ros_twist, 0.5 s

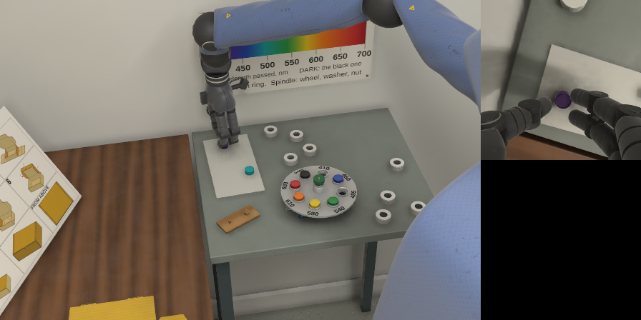R 961 53 41, 0 0 -100, -100 7 0, 22, tips 0 -23 176, 15 21 178, -15 21 178. Camera -438 681 1226, 69 -33 -64, -47 -88 -5

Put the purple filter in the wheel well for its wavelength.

twist: {linear: {x: 0.001, y: -0.003, z: -0.027}, angular: {x: 0.00, y: 0.00, z: 0.00}}
gripper: {position: 0.022}
thumb: {thumb_x: 0.000, thumb_y: 0.000, thumb_z: 0.000}
index: {index_x: 0.000, index_y: 0.000, index_z: 0.000}
middle: {middle_x: 0.000, middle_y: 0.000, middle_z: 0.000}
